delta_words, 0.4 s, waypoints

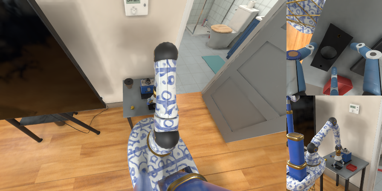R 111 792 433, 0 100 0, -14 0 99, 95, tips 0 -58 147, 48 27 146, -47 27 147. Base. Camera 1476, 0 83 56, 100 0 0

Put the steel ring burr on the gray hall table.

R up 9 close 2t500503500i499499500m501500500 B500500500
